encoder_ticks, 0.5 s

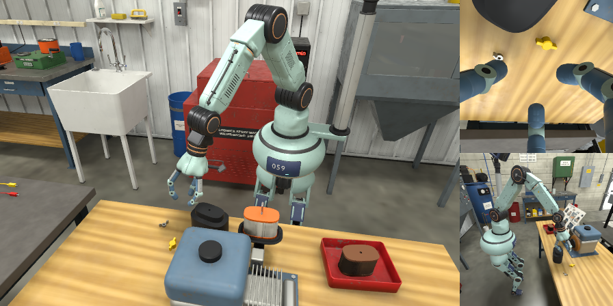R joints 24 29 103 -1 23 -21, 504 -251 164, 26 -18 -95, 96 -2 27, 50, tips 0 -39 146, 26 15 147, -26 15 147. Torso joints 287. Base. Camera 1132 89 740, -82 -26 -51, -30 95 1
2327,2377,3225,2034,2308,1815,50,0,-39,146,26,15,147,-26,15,147,287,0,0,2048

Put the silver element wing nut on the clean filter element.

2425,2657,2845,2100,2613,1383,25,0,-26,145,13,7,144,-13,8,144,287,0,0,2048
